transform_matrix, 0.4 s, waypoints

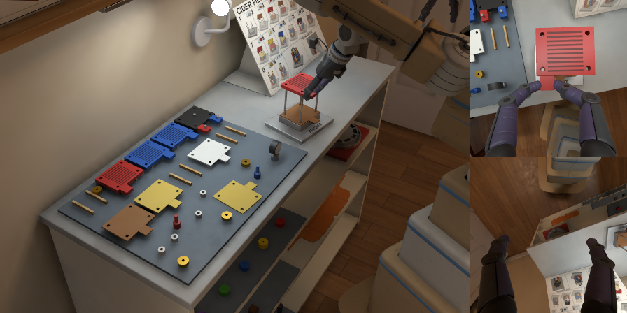R 387 -134 267, 0 0 -100, 0 100 0, 126, tips 0 -74 146, 0 74 147. L 420 271 146, 41 12 -91, 27 -96 0, 17, tips 0 15 145, 0 -18 145. Base. Camera -494 1073 871, 67 -41 -62, -52 -85 0
right matrix: -1.000 0.000 -0.002 0.387 0.000 1.000 -0.002 -0.134 0.002 -0.002 -1.000 0.267; gripper: 0.126; thumb: 0.000 -0.074 0.146; index: 0.000 0.074 0.147
left matrix: 0.872 0.272 0.407 0.420 0.245 -0.962 0.118 0.271 0.424 -0.004 -0.906 0.146; gripper: 0.017; thumb: 0.000 0.015 0.145; index: 0.000 -0.018 0.145
base: 0.000 0.000 0.000

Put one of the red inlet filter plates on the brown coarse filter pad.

right matrix: -1.000 0.000 -0.001 0.387 0.000 1.000 -0.001 -0.134 0.001 -0.001 -1.000 0.267
left matrix: 0.869 0.277 0.411 0.422 0.250 -0.961 0.119 0.267 0.428 0.000 -0.904 0.137; gripper: 0.002; thumb: 0.000 -0.019 0.124; index: 0.000 0.031 0.109
base: 0.000 0.000 -0.001
